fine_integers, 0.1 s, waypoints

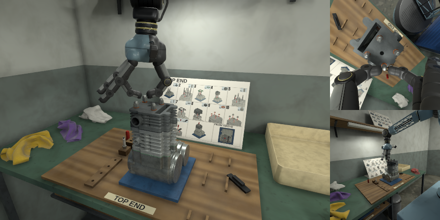R 648 -92 284, -5 6 -100, -68 73 8, 13, tips 0 -19 158, 30 116 165, 0 17 160, -30 125 157. Base. Camera 204 -407 442, 82 45 -35, 48 -88 -1
64777,-9160,28393,11360,-29052,-1195,1302,0,-1925,15772,3034,11572,16459,0,1707,15982,-3034,12475,15699,0,0,0

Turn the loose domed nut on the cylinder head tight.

64724,-9147,28394,11131,-29122,-1181,1174,0,-1741,15779,3034,12470,15662,0,1512,15978,-3034,12475,15716,1,0,-7
